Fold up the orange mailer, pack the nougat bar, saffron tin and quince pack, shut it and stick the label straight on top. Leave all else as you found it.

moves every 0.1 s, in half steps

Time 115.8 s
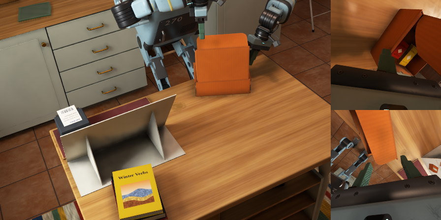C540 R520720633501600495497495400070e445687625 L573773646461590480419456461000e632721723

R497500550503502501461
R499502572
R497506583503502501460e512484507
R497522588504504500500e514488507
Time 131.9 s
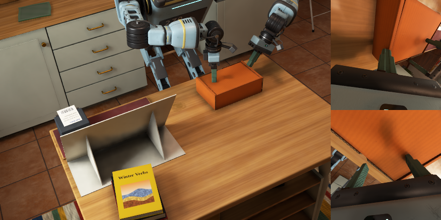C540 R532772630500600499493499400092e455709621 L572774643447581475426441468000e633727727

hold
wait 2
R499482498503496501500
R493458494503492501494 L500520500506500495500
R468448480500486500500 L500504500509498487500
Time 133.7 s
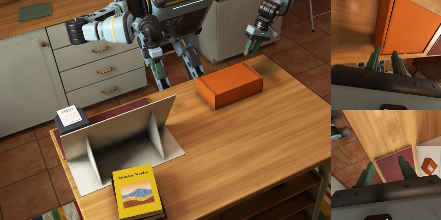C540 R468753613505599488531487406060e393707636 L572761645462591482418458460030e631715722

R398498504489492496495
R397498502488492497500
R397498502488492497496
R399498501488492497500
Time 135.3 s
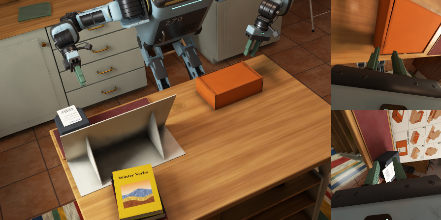C540 R389754606536558427525419448033e363741720 L572761645462591482418458460030e631715722

R417512475468500484500e510514526
R415518470471500485500e504510505
R418522466475502490497e500510487
R434518469481502493500e500516478
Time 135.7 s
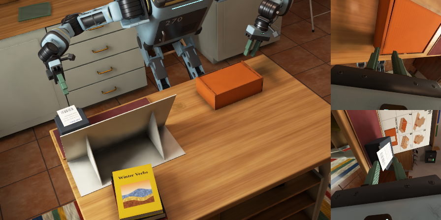C540 R371758600540539417517408465030e364744722 L572761645462591482418458460030e631715722

R454514478487500495500e503520479
R477508489
hold
hold
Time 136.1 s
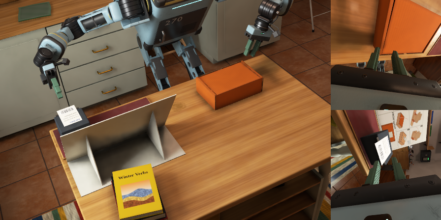C540 R366759598541535416515406469030e365747719 L572761645462591482418458460030e631715722

hold
hold
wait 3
R498500501
L501498502
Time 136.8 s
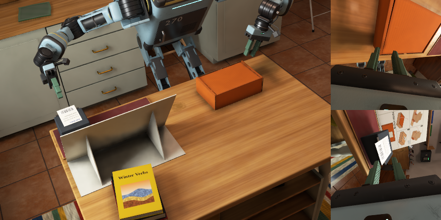C540 R366759598541535416515406469030e365746719 L572761645462591482418458460030e631715722

hold
L500500500
hold
R499502498
R503514492
R506528484499500498500e498502487
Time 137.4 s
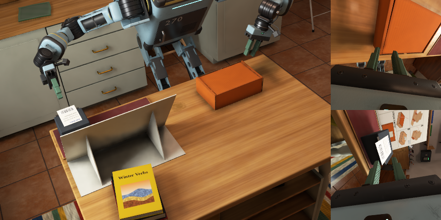C540 R366761597541535416515406469030e365747718 L572761646462591482418458460030e631715722

R511536473e494496478
R514536465e494498469
R516522464
R517508465
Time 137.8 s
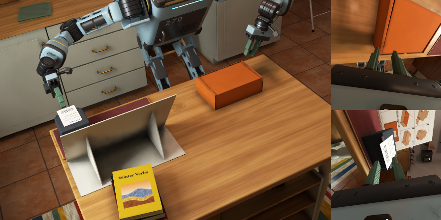C540 R369767590541534415515406469030e364747712 L572761645462591482418458460030e631715722

R515504471
R512502479
R506500488
hold
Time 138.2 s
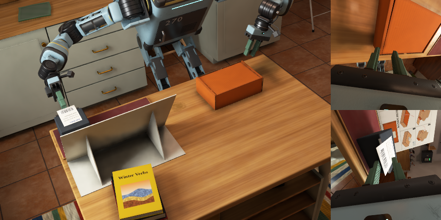C540 R371768585541534415515406469030e363746708 L572761645462591482418458460030e632715722

hold
R498502501500500500470
hold
R500500500
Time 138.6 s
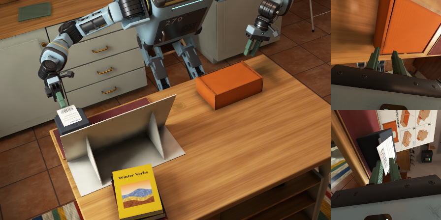C540 R371768585541534415515406469010e363746708 L572761646462591482418458460030e631715722

hold
R501500502
R498490505
R495472509
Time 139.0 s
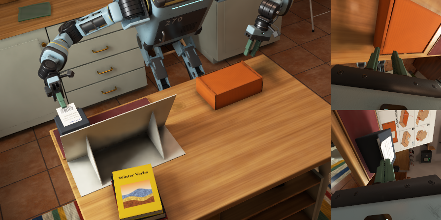C540 R371767585541534415515406470000e363746708 L572761645462591482418458460030e632715722

R494456512
R496448511
R495440509
R495434509
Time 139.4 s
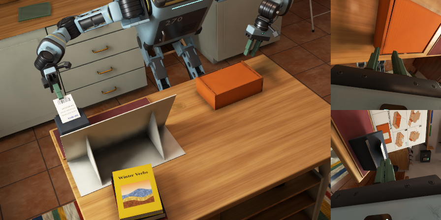C540 R370755588541534415515406469000e361741710 L572761646462591482418458460030e631715722

R495436509
R496446506
R499468503
hold
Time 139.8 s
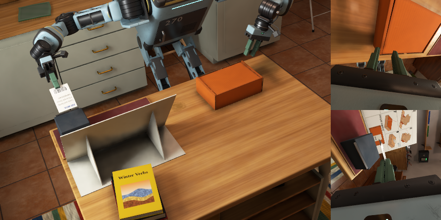C540 R370744589541534416515406469000e360736711 L572761646462591482418458460030e631715722

hold
hold
R523496502506500504500
R550492503512500507500
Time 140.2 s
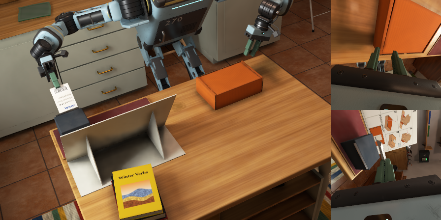C540 R371744589541536416516407467000e360734711 L572761645462591482418458460030e632715722

R576486502518500509500
R590484504523500511500
R599486508526500512500
R602488509523500511500
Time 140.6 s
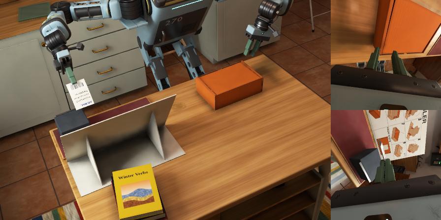C540 R390741590537552423523415453000e358718709 L572761646462591482418458460030e631715722

R602492514520500510500
R601494516520500510500e502470453
R602496520520500510500e502486444
R602498523520500508500e506494433
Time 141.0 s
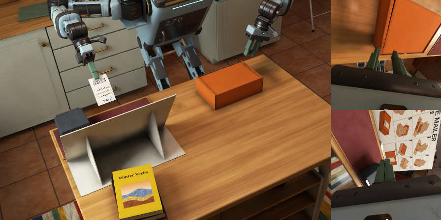C540 R413739593533566433530425441000e358710698 L572761646462591482418458460030e632715722

R600498524520500508500e510498422
R602498523517500508500e518508407
R602498520514500507500
R603498517512500506500
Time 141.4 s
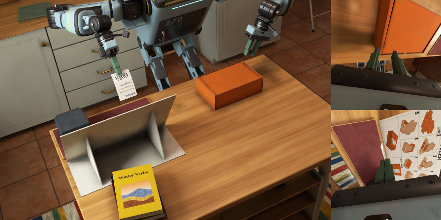C540 R436739598529576442533435432000e362712679 L572761646462591482418458460030e631715722

R604500513509500505500
R603502511
R605502508
R606502505497500499500
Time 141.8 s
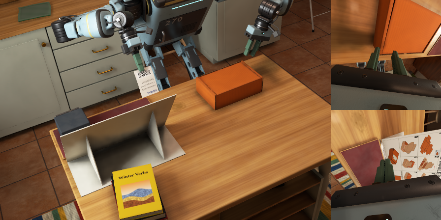C540 R459739601527579445535439429000e373717654 L572761646462591482418458460030e631715722

R606504503e583522405
R606504503495500498500e592516414
R607502502494500496500e595512424
R606504503494500496500
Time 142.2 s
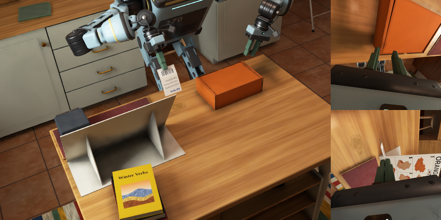C540 R483740601528577443533436431000e393720635 L572761646462591482418458460030e631715722

R604506510492500497500
R603508516488500494500
R601512525485500492500
R596518534482500491500e600516473
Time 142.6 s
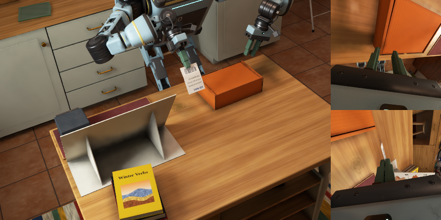C540 R506742605531571436531429436000e416724624 L572761646462591482418458460030e631715722

R591522543478500491500
R588522549474500488500
R585524553473500486500
R584524555473500486500
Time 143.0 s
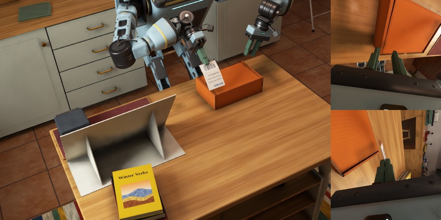C540 R526747615536555425524417450000e438730620 L572761646462591482418458460030e631715722

R581524554474500488500e604524510
R578522552477498489500e596518516
R562516542480498490500e577516517
R542512529485500492500
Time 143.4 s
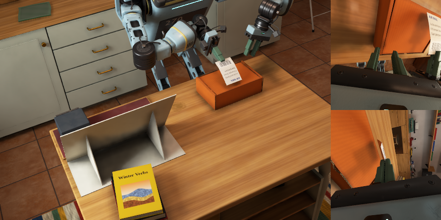C540 R542752626541537417516407466000e459735623 L572761646462591482418458460030e631715722

R522506514
R507502506
hold
hold
